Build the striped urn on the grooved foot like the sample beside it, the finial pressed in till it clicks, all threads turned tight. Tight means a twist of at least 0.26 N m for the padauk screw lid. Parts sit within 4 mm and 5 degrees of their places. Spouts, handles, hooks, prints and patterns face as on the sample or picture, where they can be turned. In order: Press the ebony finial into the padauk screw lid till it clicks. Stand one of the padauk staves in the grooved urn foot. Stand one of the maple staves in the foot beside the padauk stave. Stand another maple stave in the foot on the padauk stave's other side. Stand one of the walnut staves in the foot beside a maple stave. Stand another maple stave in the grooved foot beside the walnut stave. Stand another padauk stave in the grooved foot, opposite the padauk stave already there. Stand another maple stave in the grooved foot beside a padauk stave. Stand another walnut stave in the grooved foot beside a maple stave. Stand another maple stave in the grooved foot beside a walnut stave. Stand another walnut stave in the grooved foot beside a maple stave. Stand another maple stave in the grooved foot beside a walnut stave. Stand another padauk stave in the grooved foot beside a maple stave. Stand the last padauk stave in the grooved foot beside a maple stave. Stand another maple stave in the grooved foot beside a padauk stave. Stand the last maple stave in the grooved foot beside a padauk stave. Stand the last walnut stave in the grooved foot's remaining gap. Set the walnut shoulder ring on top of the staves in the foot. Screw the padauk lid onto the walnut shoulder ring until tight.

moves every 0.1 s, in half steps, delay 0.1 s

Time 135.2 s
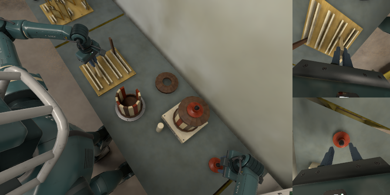C568 R590699247500600500464500407047e541615198 L432680371499600501440500420009e357619366

L555472463500498500500
L579492448500496500500e584518539
L592500440500494500500e602522539
L594500439e610518532
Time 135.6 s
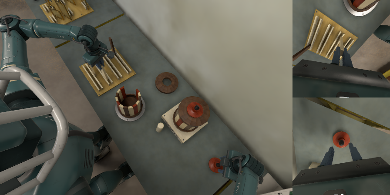C568 R590699247500600500464500407047e541615198 L446675362499600501442501418009e368622372

L590502440500496500500e613522521
L591502439499494498500e612520512
L592502440
L590502444502496499500
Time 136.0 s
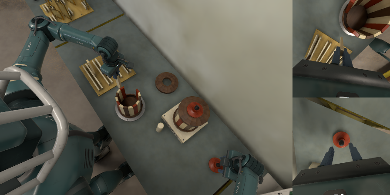C568 R590699247500600500464500407047e541615198 L466675348500600501445500416009e393626377

L576504455
L556506469499498498500
L543506479
L533508485
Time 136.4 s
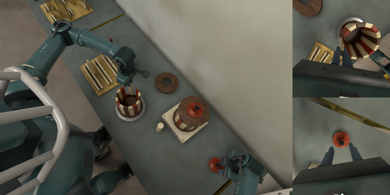C568 R590699247500600500464500407047e541615198 L481676339500600501447501415009e414629375

L520504490
hold
hold
hold
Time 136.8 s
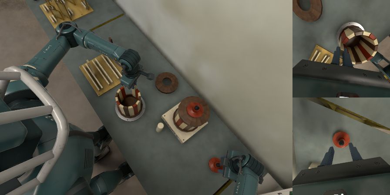C568 R590699247500600500464500407047e541615198 L485677337501600501447501415009e419630373

L503506498
L508514493
L506520494
L503520498
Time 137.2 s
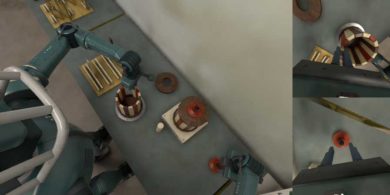C568 R590699247500600500464500407047e541615198 L486679336500600501447501415009e420630373

L500520500
L500520500
L500512500
hold
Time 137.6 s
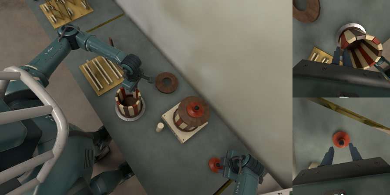C568 R590699247500600500464500407047e541615198 L486683336500600501447501415010e419632373

hold
L500502500501500502517
hold
L500502500500500500500
hold
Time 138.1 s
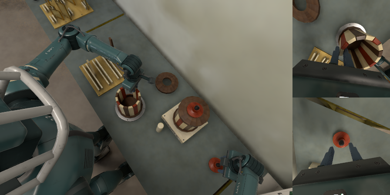C568 R590699247500600500464500407047e541615198 L486683336500600501447501415019e420632372

hold
hold
L500490500
L500472500
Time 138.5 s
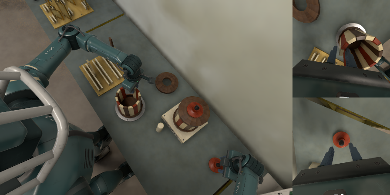C568 R590699247500600500464500407047e541615198 L486683336500600501447501415026e420632372

L492460507
L478458513500504500500
L457468526500510500500
L431488541500514500500
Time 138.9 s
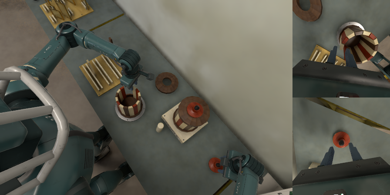C568 R590699247500600500464500407047e541615198 L484676337500600501446501416026e418629374

L417500552500518500500
L411502553500518500500
L409502554500518500500
L410502556499518503500
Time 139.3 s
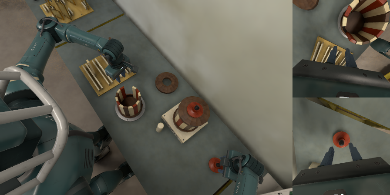C568 R590699247500600500464500407047e541615198 L467674348501600501436501423026e397627377

L412502555499518503500
L413502554500518500500
L412502552500520500500
L412500555500520500500
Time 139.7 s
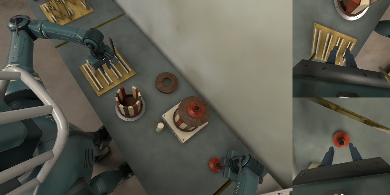C568 R590699247500600500464500407047e541615198 L447674360500600501426501433026e373623373

L413502554500518500500
L420506550500516500500
L436508541500514500500
L455510529501510502500
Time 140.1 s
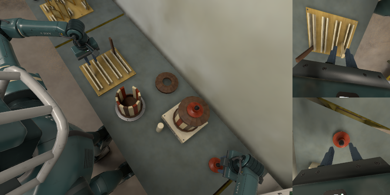C568 R590699247500600500464500407047e541615198 L428675372500600501417501444026e353617364

L473508516501506502500
L490504506
hold
hold
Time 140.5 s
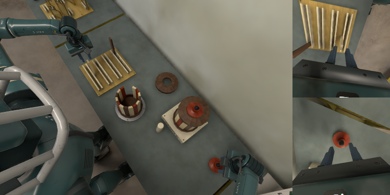C568 R590699247500600500464500407047e541615198 L422677376500600501415500448026e348614360

L500500500
L500502500
L500510500
L500518500
L500526500
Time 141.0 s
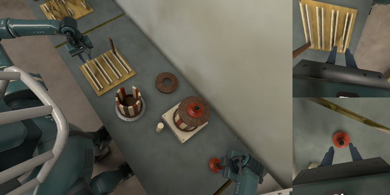C568 R590699247500600500464500407047e541615198 L422678376500600501415500448026e348615360

L500530500
L498526501
L498522501500500500474
L500512500
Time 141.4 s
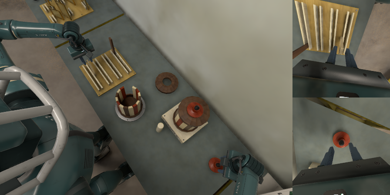C568 R590699247500600500464500407047e541615198 L421684376499600501415500448026e349615361

L501504502
hold
L500502500
hold
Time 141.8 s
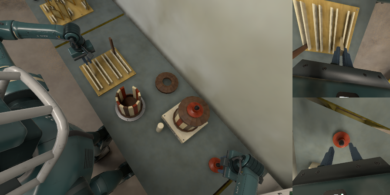C568 R590699247500600500464500407047e541615198 L422685376500600501415500448010e349615361

hold
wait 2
L500484500
L502464499500498500500
L509452495500494500500
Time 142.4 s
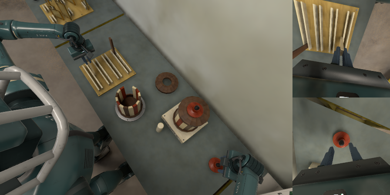C568 R590699247500600500464500407047e541615198 L422683376500600501415500448009e349615361

L519452489500486500500
L543468474500470500500
L567490460500454500500
L583500453500444500500
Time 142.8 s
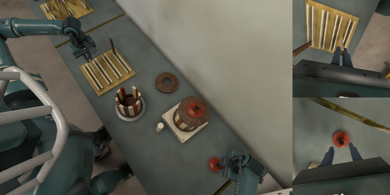C568 R590699247500600500464500407047e541615198 L429674372500600501425501434009e352616363

L589502449500438500500e589526547
L589500449500436500500e595522541
L590500448500436500500e600520536
L590502448500436500500
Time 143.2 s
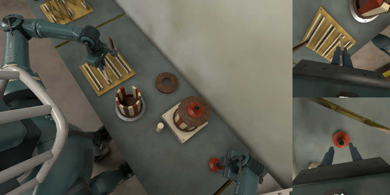C568 R590699247500600500464500407047e541615198 L448675361500600501462501407009e371622373

L589500449500436500500
L584502450499440498500
L580502450501446497500
L561504454502462499500
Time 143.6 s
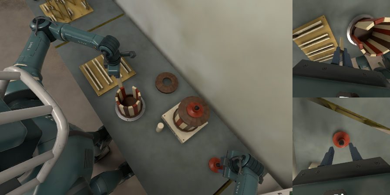C568 R590699247500600500464500407047e541615198 L467675349500600501507501400009e394627377

L541506459500478500500
L528506465
L520506472499496498500
L510504485
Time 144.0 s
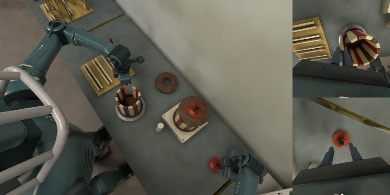C568 R590699247500600500464500407047e541615198 L476676341500600501522501402009e409629376

L501502495500500500500
hold
L500500500
L500500500
L498504497
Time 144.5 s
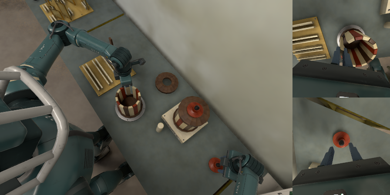C568 R590699247500600500464500407047e541615198 L477677339500600501523501403009e410630375

L495508491
L492510491
L493512492
L497516495
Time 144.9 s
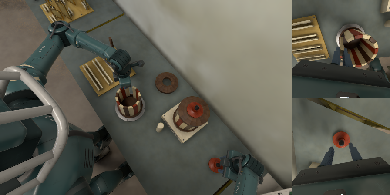C568 R590699247500600500464500407047e541615198 L476678338500600501522501403009e410631375

L500518500
L500518500
L500516500
hold
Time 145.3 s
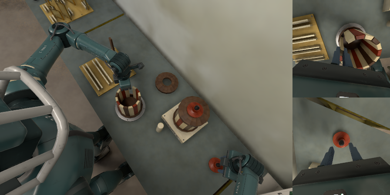C568 R590699247500600500464500407047e541615198 L475682337500600501522501403009e410632375

L500502500
hold
hold
L500502500500500500517
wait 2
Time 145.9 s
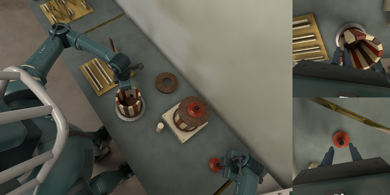C568 R590699247500600500464500407047e541615198 L475683337500600501522501403010e410633375

hold
hold
hold
L500490500
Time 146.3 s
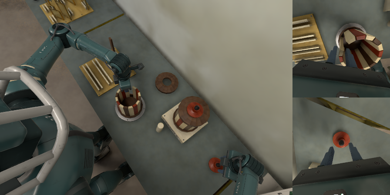C568 R590699247500600500464500407047e541615198 L475683337500600501522501403026e410633375

L500474500
L498462508500496500500
L494458517498488501500
L487468540500470500500
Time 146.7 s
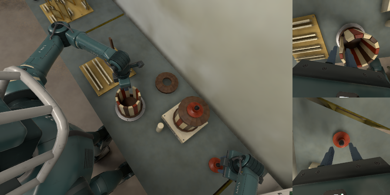C568 R590699247500600500464500407047e541615198 L475678338500600501524501403026e410631375

L477486567500450500500
L470498586500438500500
L467502594500432500500e435486504
L466502595500432500500
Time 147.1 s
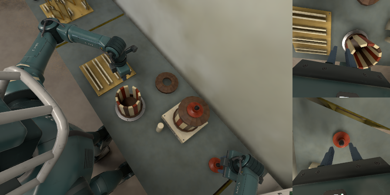C568 R590699247500600500464500407047e541615198 L471674351500600501554500416026e400628377

L465502598501430502500
L466502599501430502500
L469502596500432500500
L469500596502430499500
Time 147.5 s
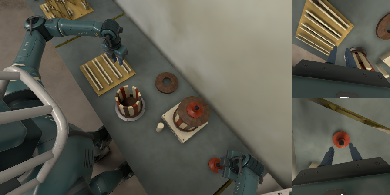C568 R590699247500600500464500407047e541615198 L463674373499600500589501455026e388626376

L467500597503432501500
L465502598501430502500
L469502596500430500500
L469504593502434499500
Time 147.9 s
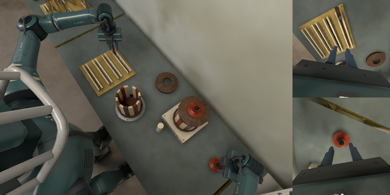C568 R590699247500600500464500407047e541615198 L456675394499600500600501507026e383625376

L471506585502440499500
L477508567500452500500
L485510546500466500500
L492508526503480501500
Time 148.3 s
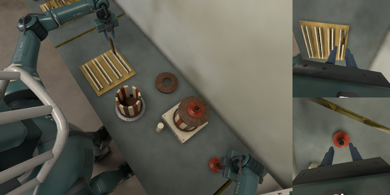C568 R590699247500600500464500407047e541615198 L450676412499600500587501550026e383625376

L496504509503492501500
hold
hold
hold
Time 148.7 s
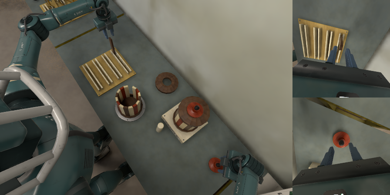C568 R590699247500600500464500407047e541615198 L448677416499600501582500558026e384626376

L500510500
L502520499
L502526499
L500528500
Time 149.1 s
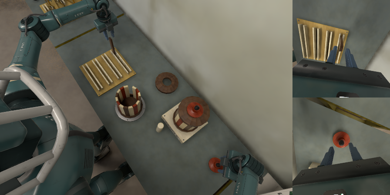C568 R590699247500600500464500407047e541615198 L449680415499600501582500558026e384626376

L500528500
L500522500500500500474
L500512500
L500506500
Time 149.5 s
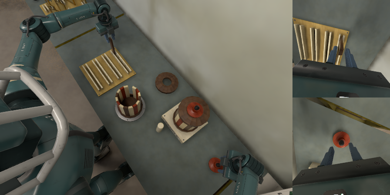C568 R590699247500600500464500407047e541615198 L448685415499600501582500558021e384628376

hold
hold
hold
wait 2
L500482500
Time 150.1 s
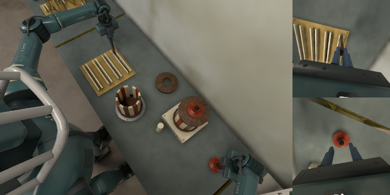C568 R590699247500600500464500407047e541615198 L449686415499600501582500558009e384628376

L499464498500502500500
L502450492500510500500e497478502
L509450480500520500500
L519470461498540501500
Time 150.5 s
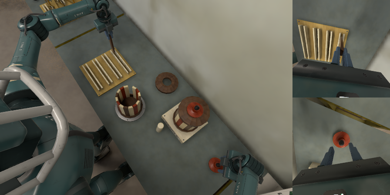C568 R590699247500600500464500407047e541615198 L449677414499600501585500553009e384625376

L526492442498558501500
L532500432500568500500
L532500429500572500500
L532500429498572501500
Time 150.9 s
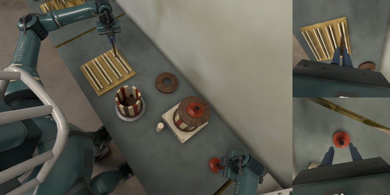C568 R590699247500600500464500407047e541615198 L455675401499600501599501511009e384625376

L532500429498572501500
L532500429499572498500
L532500429499572498500
L532500429500574500500
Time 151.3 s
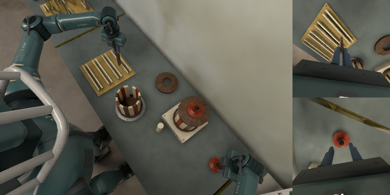C568 R590699247500600500464500407047e541615198 L462675386500600501590501457009e387626376

L531500430500572500500
L532500429498572501500e534498503
L532500429498574501500
L533500431499572498500
